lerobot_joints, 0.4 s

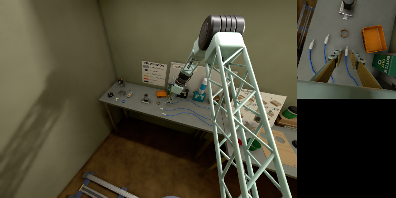R joints -13 59 85 28 37 -106, 884 304 796, -3 29 -96, 99 11 0, 36. Torso joints 154. Base. Camera 58 237 1588, 68 23 -69, 32 -95 0
{"j1.pos": -13.5, "j2.pos": 59.1, "j3.pos": 85.4, "j4.pos": 28.4, "j5.pos": 37.0, "j6.pos": -105.7, "grip.pos": 20, "t1.pos": 153.7, "forward.pos": 0.0, "left.pos": 0.0, "turn_left.pos": 0.0}

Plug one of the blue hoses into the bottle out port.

{"j1.pos": -13.6, "j2.pos": 59.7, "j3.pos": 85.5, "j4.pos": 28.6, "j5.pos": 36.1, "j6.pos": -106.2, "grip.pos": 20, "t1.pos": 153.9, "forward.pos": 0.0, "left.pos": 0.0, "turn_left.pos": 0.0}
